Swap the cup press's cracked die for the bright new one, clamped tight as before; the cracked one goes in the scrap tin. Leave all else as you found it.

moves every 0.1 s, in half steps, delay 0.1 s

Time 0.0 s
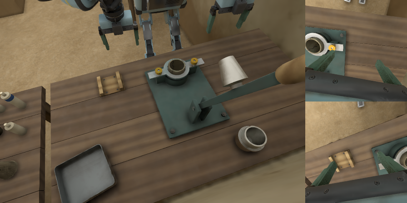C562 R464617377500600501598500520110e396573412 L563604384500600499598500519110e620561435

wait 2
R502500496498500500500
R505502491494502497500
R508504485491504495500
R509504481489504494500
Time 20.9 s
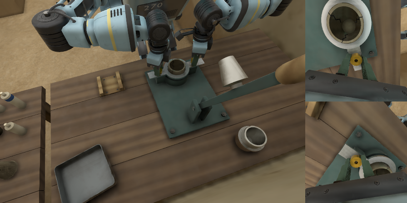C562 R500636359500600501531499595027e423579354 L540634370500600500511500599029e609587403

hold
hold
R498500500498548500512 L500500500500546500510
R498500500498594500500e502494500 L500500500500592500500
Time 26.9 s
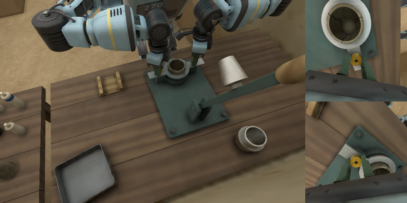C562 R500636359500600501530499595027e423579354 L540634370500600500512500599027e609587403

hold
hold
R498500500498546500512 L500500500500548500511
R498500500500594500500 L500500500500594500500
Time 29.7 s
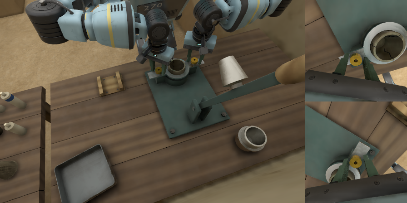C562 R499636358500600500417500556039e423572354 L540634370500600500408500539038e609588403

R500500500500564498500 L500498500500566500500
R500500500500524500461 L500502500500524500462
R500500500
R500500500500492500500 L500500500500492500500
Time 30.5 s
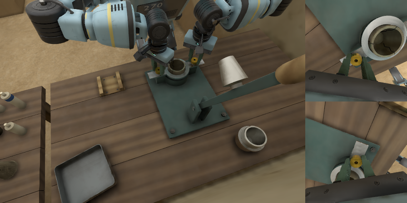C562 R500636358500600500415500553028e423572354 L540634370500600500406500535027e609587403

R498500502500388502500 L500500502500390498500
R498500502498388502500 L500500502500390500500
R498500502498388502500 L500500502500390498500e502498500
R498500502500388502500e498502500 L500500502502390498500
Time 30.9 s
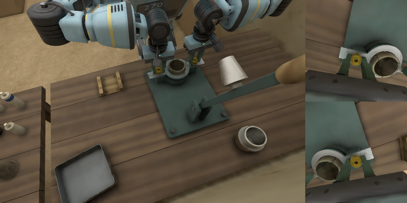C562 R500636358500600499404500472028e423573354 L540634370500600499411499454027e609587403

R498500502500390502500 L500500502502388500500
R498500500498390500500 L500500502500388498500
R498500500498388502500 L498500502502388498500
R498500500498390502500e500502500 L498500502502390500500e498498498
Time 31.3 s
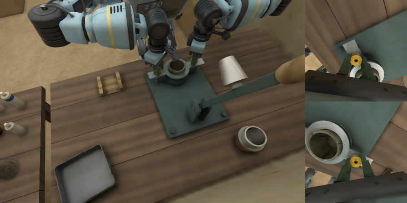C562 R500636359500600500456500410027e422575354 L540634370500600499475499403027e609587403

R498500500498388502500 L498500500502388500500
R498500500498388502500 L500500500502388498500
R498500500498390502500e498500500 L500500500502390498500
R498500500496390501500 L498500500502390500500
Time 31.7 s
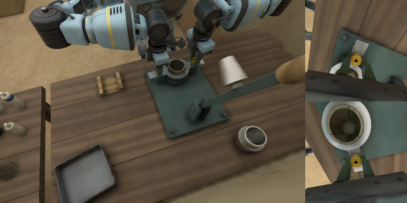C562 R500636359500600501537501407027e422576354 L540634370500600500555500416027e609587403

R498500500496388501500 L498500500500388500500e502498500
R498500502496388499500 L500500500500390500500
R498500502498390500500e500504500 L500500500500390500500
R498500502498388500500 L500500500500388500500
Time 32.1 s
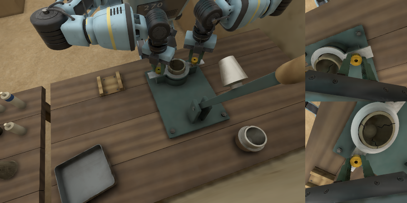C562 R500636358500600501597500476027e423577354 L540634370500600500600500495027e609587403

R498500502498388502500e500500500 L500500500502388500500e500496500
R498500502498388502500 L500500500502390498500
R498500502498388500500 L500500500500390498500
R498500502498390502500e498500500 L500500500500388498500
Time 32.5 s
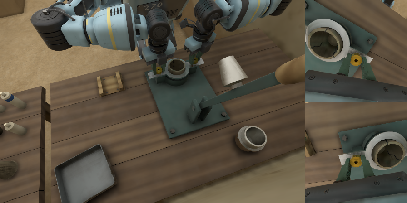C562 R500636358500600501583499556027e423578354 L540633370500600500571500571027e609587403

R498500502498388502500 L500500500500388498500
R496500501498396502500 L500500500500396498500e502494500
R496500501498434502500 L500500500500434498500
hold
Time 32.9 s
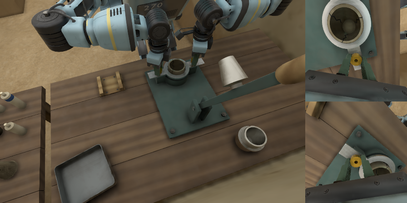C562 R500636359500600501530499595027e423579354 L540633370499600500511500599027e609587403

hold
hold
R496500499500546502512 L500500500500546500511
R496500499500592500500e498492502 L500500500500592500500
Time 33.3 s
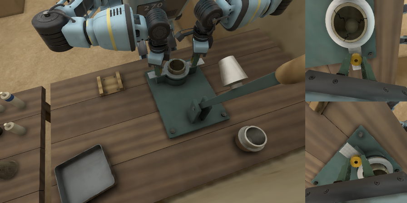C562 R500636359500600501530499595027e423579354 L540633370499600500512501599027e609586403

R498500502500610500500 L500500500500610498500
R500500500500612500500 L500500500500610500500
R502502500500610500500e500492500 L500502502502610500500
R502500500500610500500 L500500500500610500500
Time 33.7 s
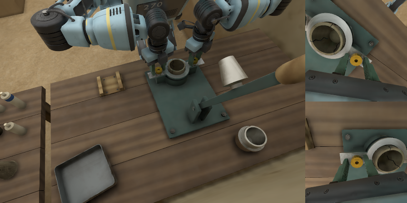C562 R499636359500600500594500533039e423578354 L540634371500600500586500551038e609587403

R500500500502610498500 L498500500500610500500
R500502500502612498500e498500500 L500500500500612500500
R500500500500612498500 L500500500500612502500e500498498
R500498500500610500500 L502500500500610502500
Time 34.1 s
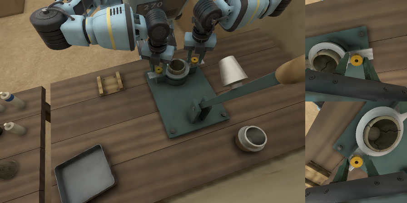C562 R500636359500600500588500452039e423577354 L540634371500600500595500470038e609587403

R500496500500610498500e498488502 L500498500500610500500
R500500500502610498500 L500500500500610500500
R500500500502612498500 L500500500500612502500
R500502500502610500500 L500500500500610502500e500496500
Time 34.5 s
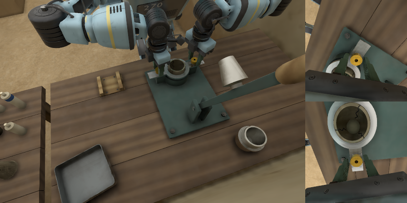C562 R500636359500600500523500403039e422576354 L540633370500600500541500409038e609588403

R500500500500610500500 L500500500500610500500
R500500500500610500500e502490500 L500500500500610500500
R500500500500612498500 L500500500500612500500
R500500500500612498500 L500500500500612502500e498498500
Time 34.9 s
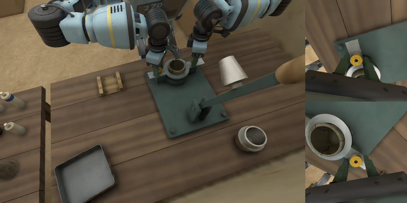C562 R499636359500600500452500412039e423575354 L540634371500600500470500405038e609587403

R500500500502610498500 L498500500500610502500
R500500500502610498500e502494500 L500500500500610502500
R500500500502610500500 L500500500500612500500
R500500500502610500500e502490500 L500500500498610500500e500496500
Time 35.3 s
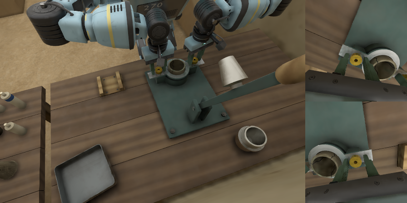C562 R499636359500600500403500476039e423574354 L540634370500600500409500458038e609587403

R500500500500610498500 L500500500500610502500
R500500500500610498500 L500500500500610502500
R500500500502610500500e504492501 L500500500500610500500
R500500500502602500500 L500500500500602500500
